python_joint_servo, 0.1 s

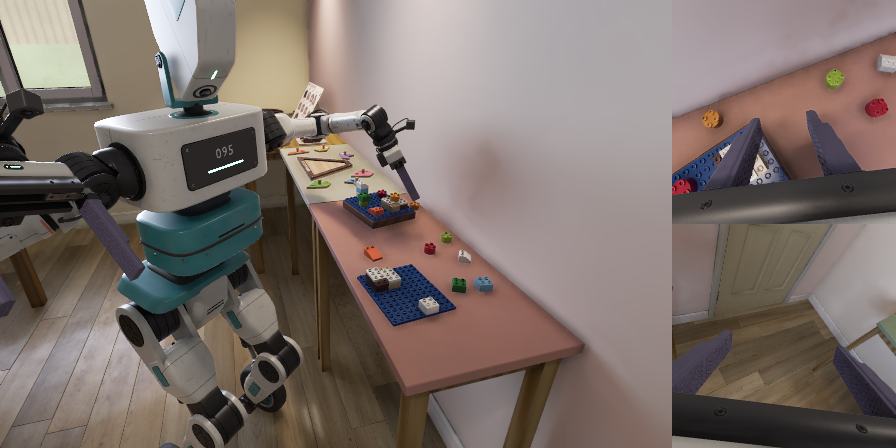R joints -18 69 78 143 -94 98 13, 357 -409 318, 82 -6 -56, 14 -94 31, 128. L joints 128 104 -117 128 -116 87 57, 389 509 118, 42 27 -87, 55 -83 1, 57. Torso joints 292. Base. Camera 775 -547 554, -48 76 -44, 85 53 0
right.servo_j([-0.317, 1.211, 1.364, 2.498, -1.638, 1.719, 0.225])
right.gripper.move(0.128)
left.servo_j([2.236, 1.822, -2.041, 2.226, -2.021, 1.517, 0.990])
left.gripper.move(0.057)
torso.move(0.292)
base.move(0.000, 0.000, 0.000)

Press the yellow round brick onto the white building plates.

right.servo_j([-0.318, 1.208, 1.364, 2.500, -1.640, 1.719, 0.225])
left.servo_j([2.265, 1.939, -1.990, 2.125, -2.003, 1.506, 0.712])
torso.move(0.293)
